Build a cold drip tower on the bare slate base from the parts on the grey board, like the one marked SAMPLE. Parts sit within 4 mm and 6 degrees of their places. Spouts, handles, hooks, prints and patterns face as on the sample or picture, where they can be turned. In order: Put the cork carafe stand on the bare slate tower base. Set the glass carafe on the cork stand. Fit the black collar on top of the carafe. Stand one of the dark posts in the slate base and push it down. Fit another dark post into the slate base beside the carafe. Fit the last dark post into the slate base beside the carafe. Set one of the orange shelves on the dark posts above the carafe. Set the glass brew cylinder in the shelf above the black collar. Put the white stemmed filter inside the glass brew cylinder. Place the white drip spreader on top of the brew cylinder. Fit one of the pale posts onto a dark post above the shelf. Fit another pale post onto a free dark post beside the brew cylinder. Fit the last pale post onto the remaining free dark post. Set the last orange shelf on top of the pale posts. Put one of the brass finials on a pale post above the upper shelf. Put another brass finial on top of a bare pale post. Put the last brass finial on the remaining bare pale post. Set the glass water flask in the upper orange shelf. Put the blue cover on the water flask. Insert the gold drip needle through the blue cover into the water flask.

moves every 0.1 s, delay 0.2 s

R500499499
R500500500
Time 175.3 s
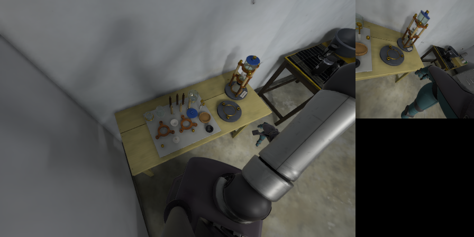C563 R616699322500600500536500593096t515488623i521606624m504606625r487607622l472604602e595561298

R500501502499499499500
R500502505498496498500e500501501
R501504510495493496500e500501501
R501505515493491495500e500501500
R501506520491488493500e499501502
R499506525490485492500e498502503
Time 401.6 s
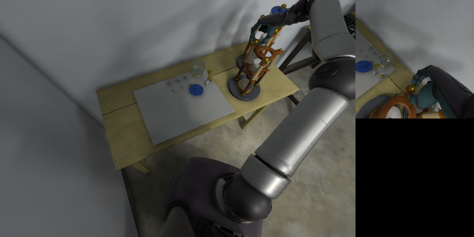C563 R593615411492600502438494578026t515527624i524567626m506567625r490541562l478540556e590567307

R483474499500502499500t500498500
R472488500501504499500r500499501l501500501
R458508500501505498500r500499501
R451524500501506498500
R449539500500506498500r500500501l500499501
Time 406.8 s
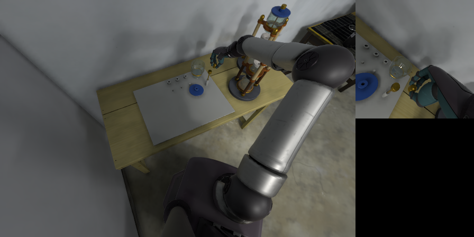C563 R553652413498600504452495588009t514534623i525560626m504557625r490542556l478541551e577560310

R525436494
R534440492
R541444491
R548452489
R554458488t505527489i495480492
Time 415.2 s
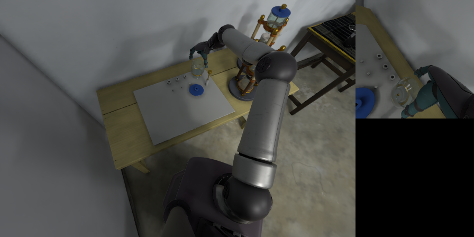C563 R530658424500600500425500566096t515490624i523603625m506604626r490540566l479539559e565577325

R501515499i500494500m500496499
R501508499t499504500i500496500m500496500
Rt499499500i500501500m500495500
Rm500495500
Rm500495500
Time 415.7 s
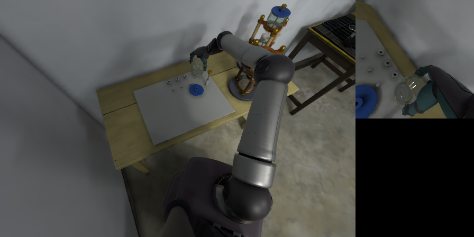C563 R530664423500600500425500566086t515496624i523596625m506598625r490540566l479539559e566580326

Rt500505501i500497500m500499500
Rt500514502i500493501m500495500r500500498l500501498
Rt501522502i500490501m500492500r500500497l501500497
Rt501522501i500490501m500490500r500500497l501501497
Rt501520501i499489501m500489500r500500497l501501497
Rr500500497
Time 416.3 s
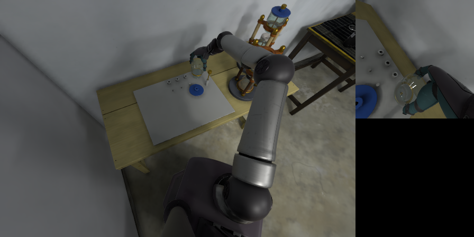C563 R530665423500600500425500566082t515498625i524595626m506595625r490540564l479539557e566580326

Rt500519501r500500497l500500498
R500498499r500500497l500500498
R501492499
R501483499r500501497l500501498
R501468499
R501455499
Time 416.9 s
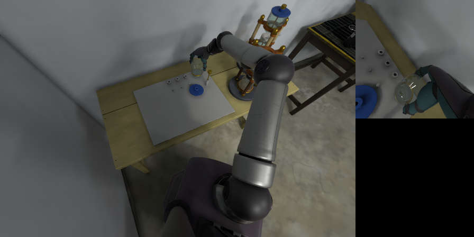C563 R530664423500600500425500566082t515498625i524595626m506595625r490540559l479540553e566580326

R504442498r499501499l500501499
R507434496500501500500
R513431494
R518431492500502500500r500501499
R524433491500503500500
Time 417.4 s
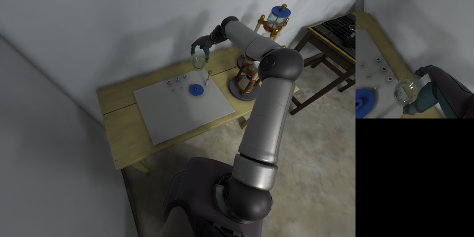C563 R531646423500600500425500566082t515498625i524595626m506595625r490541557l478542551e565572322

R528435489499504500500
R533438487499505500500
R537441486500505500500
R541445484500506500500
R546449483500506500500
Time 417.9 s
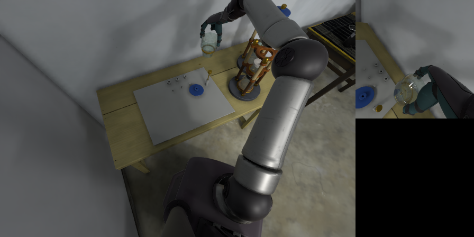C563 R541618420500600500428500570082t515498625i524595626m506595625r490542556l478542551e567561314

R550453482500507500500
R553457481500507500500
R556462479500507500500
R559468478500508500500
R562475477500508500500
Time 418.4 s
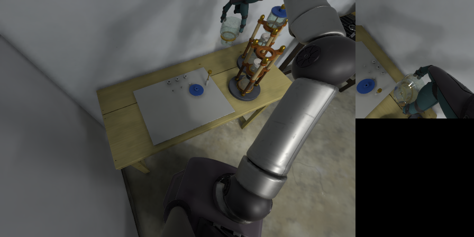C563 R560596413500600500435500576082t515498625i524595626m506595625r490542556l478542551e572554306

R563482477500509500500
R564493476499509500500
R562502477499508500500
R553514480500507500500
R540522485500505500500
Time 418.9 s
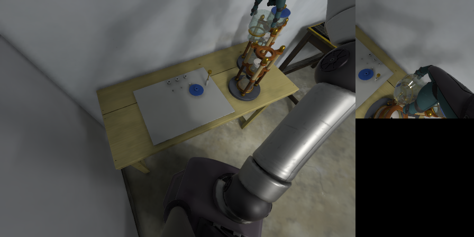C563 R586586404500600500445500584082t515498625i524595626m506595625r490542556l478542551e579552299

R523524490
R510521495
R502514498
hold
hold
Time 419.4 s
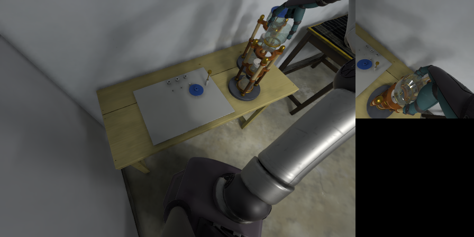C563 R603595398500600500451500587082t515498625i524595626m506595625r490542556l478542551e585552295

hold
R500499498
R500501497501501499500
R500503497502501499500
R499504497
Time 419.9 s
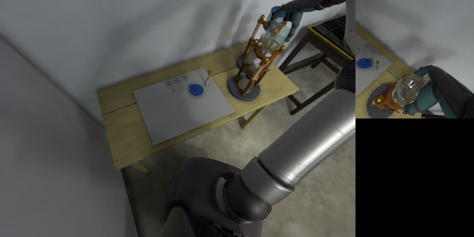C563 R603597398500600500451500587082t515498625i524595626m506595625r490542556l478542551e586552294

R499505497
R499505498
R500505499
R500504499
R500505499
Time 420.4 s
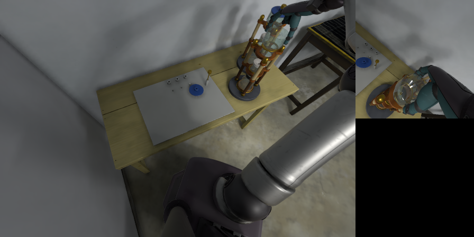C563 R602599397501600501452499588082t515498625i524595626m506595625r490542556l478542551e585550292

R499505499
R499505499
R500505499
R500505499
R500505499
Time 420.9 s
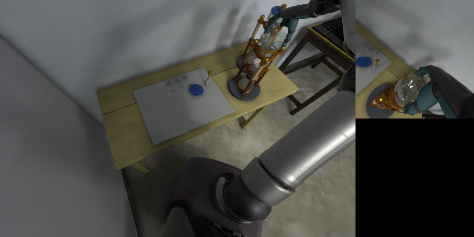C563 R602602398501600501452499588082t515498625i524595626m506595625r490542556l478542551e586550292

R500506498
R500506498
R500506498
R500505499
R500505499
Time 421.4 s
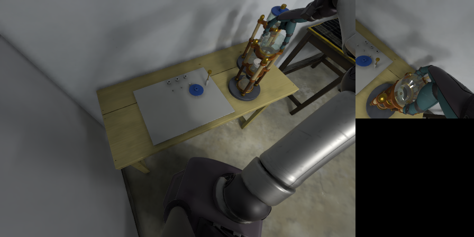C563 R603605397501600501452499588082t515498625i524595626m506595625r490542556l478542551e586551292

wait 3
Rt500509501i499494501m500495500
R500499499t500501500i500500501m500499500
Rt500498500i500502500m500502500
Rt500496500i500504500m500504500
Rt500496500i500504500m500505500
hold
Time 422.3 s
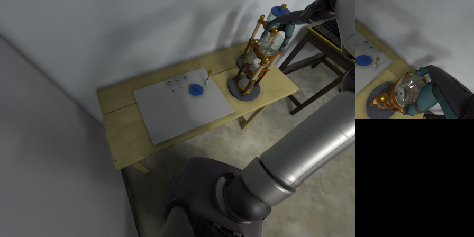C563 R603606398501600501452499588085t515496625i524597626m506596625r490542556l478542551e587551292

Ri500501500
R500498499
R500492499
R499484499
R496475498501499500500i500501500m500502500r500498503l500500502
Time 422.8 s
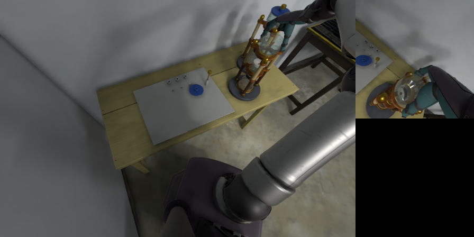C563 R603606398501600501452499588094t515492624i524601626m506601625r490542556l478542551e587551292

R490471498501498500500t500505500i500496500m500494500r500498510l501497509
R476475497501495500500t500511500i500490500m500488500l501497508
R460483496500492501500t500511500i500491500
R446497495500489501500t500510500i500496498m500488500
R439509494500488501500t500511500i500494499m500488500
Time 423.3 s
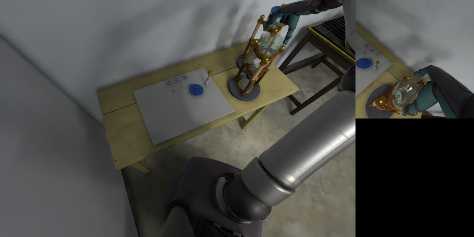C563 R600597397501600502450499587083t515498625i524596627m506596625r490540564l479539558e585549291

R439521494501488501500t500511500i500491500m500488500
R439528494501488501500t500510500i500489500m500488500
R442534495501488501500t500509500i500489500m500495500
R444537495500488501500t500509500i500489500m500495500
R447541495500489501500t500500499i500499499
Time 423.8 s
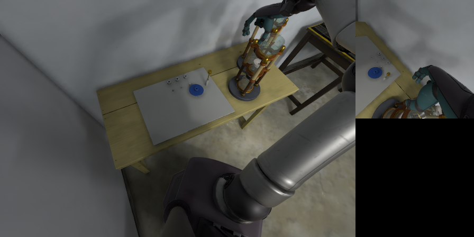C563 R575602396499600503436498577051t515514625i524583626m506577626r490540566l479539559e579544289

R449544495500490501500t501507498i500496499m500492498r500500498l500500499
R452546495501491501500t500502499m500499499r500500499l500501500
R454548495501491501500t501510499i500492500m500497499r500500498l500500499
R458551495501491501500t500500501i500497501m500502501r500500501l500500501
R461554496500492500500t500503500i500499500m500498500l501500500
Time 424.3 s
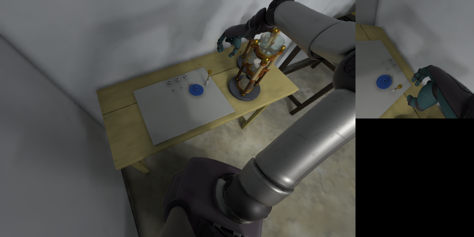C563 R552620394498600502425497566033t515523623i524573625m506569624r490540565l479539559e577545292

R465557496500493500500t499496501i500501500m500501501l500500501
R467558497500494500500
R473560497501494501500
R477561497501495501500m500501500
R484559497
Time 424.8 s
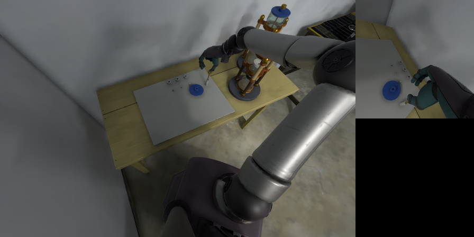C563 R535643393497600502417496556031t515524624i524570625m506570625r490540566l479539560e578553302

R489553498500498500500
R494542498
R497532499
R499521499
R500514499
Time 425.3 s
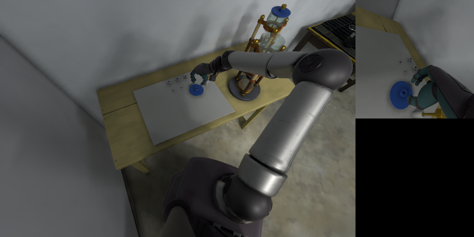C563 R528668392496600502415496552033t515523625i524570625m506571625r490540566l478539560e580566312

R501508499
R501503499
hold
hold
R501504499
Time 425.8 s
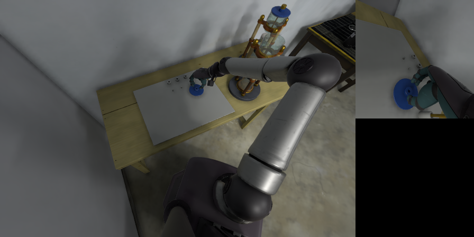C563 R527675392496600502415496552033t515523625i524570625m506571625r490540566l478539560e581570315

R501510499t500506500i500496500m500495500
R502515499
R501515499i500495500m500495500
Rt500505500i500495500m500495500
R500504498t500499500i500495500m500495500
Rt500499500i500501500m500495500
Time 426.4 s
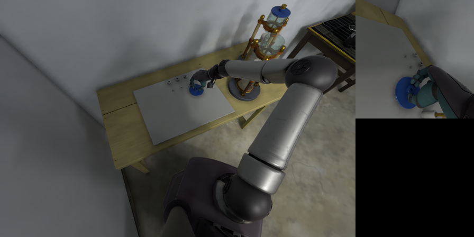C563 R528679392496600502415496552023t515528625i524566625m506566625r490540566l478539560e582573316

Rt500504499i500498499m500499499
R501501499t501510498i499496499m500497498r500500498l501500498
Rt502515496i499494498m500495497r500500497
Ri499494498l501500497
Ri499493498m499494497r500500497l501500497
Rm499494498r500500497
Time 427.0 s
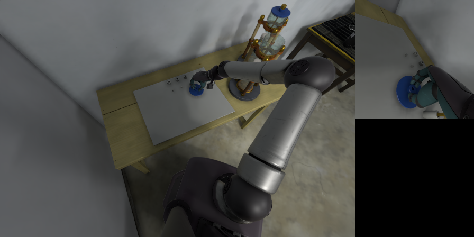C563 R528680392497600502415496552019t515530624i524564625m507563625r490540564l479539558e582574317

Rr500500497l500500498
Rr500500497l500500498
R500499499
R500492499501500501500r500501497l500501498
R501483499
R501468499
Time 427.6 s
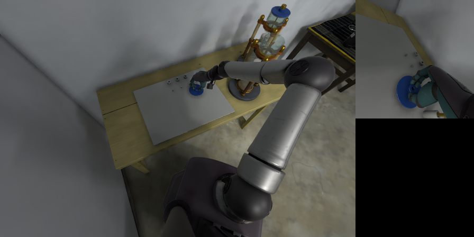C563 R528680392497600502415496552018t515530624i524564625m506563625r490540559l479539554e582574317

R501455499500500500500t501512497r500501499l500501498
R503443499
R506435499500501500500
R512432499500502500500r499501499l500501499
R516431499500503500500
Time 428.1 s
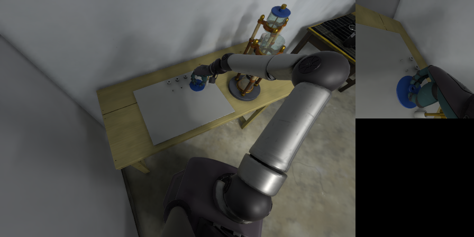C563 R528667392496600503414495552018t515530624i524564625m506563625r490541557l478541551e581566312

R522433500500503500500
R528434500500504500500
R534437501500505500500
R538439501499506500500
R542443502500507500500
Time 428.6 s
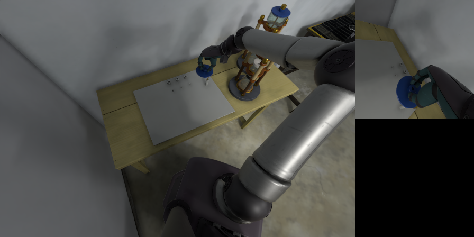C563 R535638393496600503417495555018t515530624i524564625m506563625r490542556l478542550e579551299

R545446502500508500500
R549449502500508501500
R551451502500508501500
R555455503500509500500
R557458503500510500500
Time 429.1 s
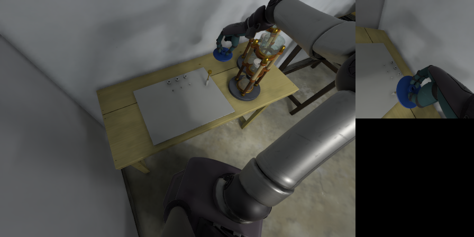C563 R553613394496600504423495564018t515530624i524564625m506563625r490542556l478542550e579545290

R560463503500510500500t500512496r500501500
R562468503500510500500
R565475503500511500500
R565483503500511500500
R557493503500510500500
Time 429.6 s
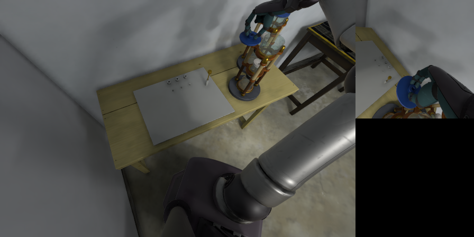C563 R578596396496600504433494574018t515530624i524564625m506563625r490543556l478542550e582546289

R547504503500508500500
R531511502500505500500
R519515500500503500500
R508511499
hold
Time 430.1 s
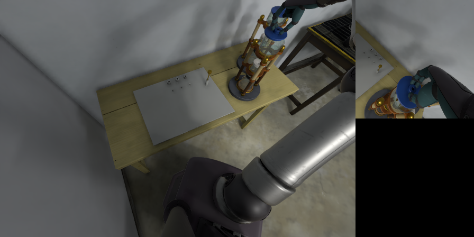C563 R601593397496600504443494582018t515530624i524564625m506563625r490543556l478542550e588553293

R499501499500500499500
R499499499
hold
R499499499
R498501499499500500500
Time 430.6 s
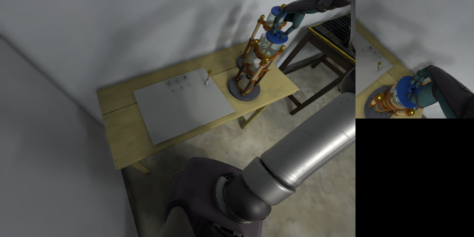C563 R603596397497600504444495583018t515530624i524564625m506563625r490543556l478542550e589553293

R498503500
R498505500
R499506499
R499506499
R499505499
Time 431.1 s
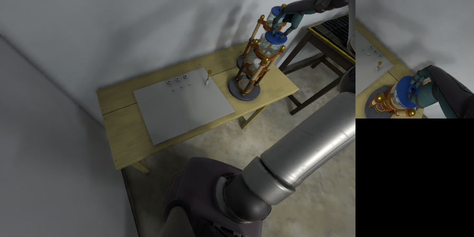C563 R603598398497600503444496583018t515530624i524564625m506563625r490543556l478542550e589554293

R499504499500500500500
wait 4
R500499499t501509498i499495499m500496498
Rt500503500i500498500m500498500
R500498499t500499500i500501500m500501500
Rt500497500i500503500m500503500
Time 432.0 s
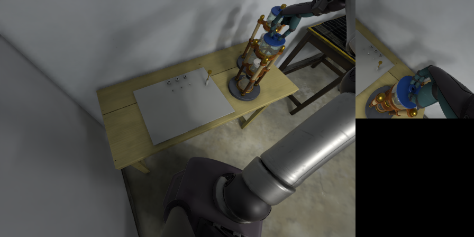C563 R602600397497600503444496583018t514530624i524564625m506563625r490543556l478542550e589554293

Rt500496500i500505500m500505500
Rm500504500
Ri500502500m500503500r500499502l500499502
R499498499m500502500r500497504l500499503
R499493499t501499500r500498506l501498506
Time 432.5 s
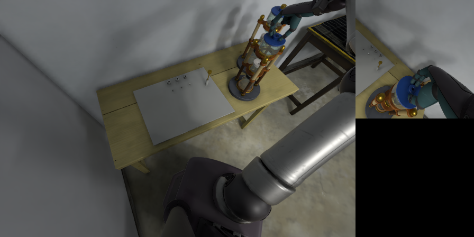C563 R602599397497600503444496583027t514526624i524569625m506568625r490543556l478542550e589554293

R498486499r500499504l501499503
R492480500
R483480500r500500502l500500502
R468489502500499500500
R456501503500498500500r500500502
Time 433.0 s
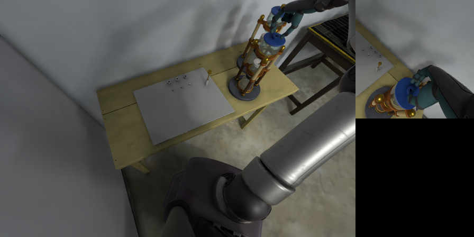C563 R602596398497600503444496583030t515524624i524569625m506569625r490540562l478540555e588553293

R446515504500497500500r500500502l500500502
R443525505r500500502
R444533504501498500500r500500502
R446537504501498500500
R449541504501498500500l501499501
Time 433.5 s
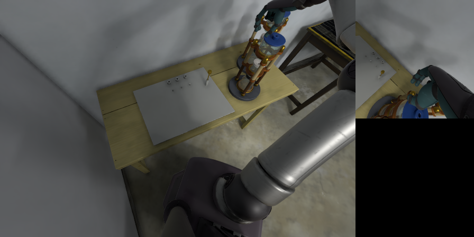C563 R584597400497600503442496581030t515524624i524569625m506569625r490540565l478540558e582548292

R451542504500498500500
R454545504500498500500
R456548503500498500500
R460552502501498500500
R464554502
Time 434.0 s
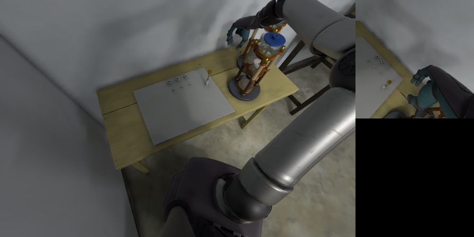C563 R561615402497600503440496580030t515524624i524569625m506569625r490540566l479539560e577547294

R471554502501499500500
R477553501
R486546500500499500500
R492537499
R497526500
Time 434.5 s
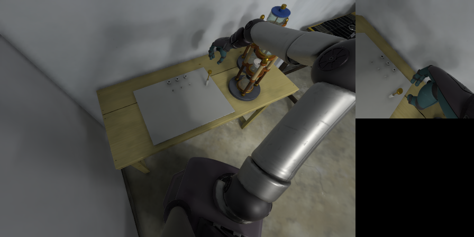C563 R547638404497600503438496578030t515524624i524569625m506569625r490540566l479539560e576552302

R499518499
hold
R500503498
hold
hold
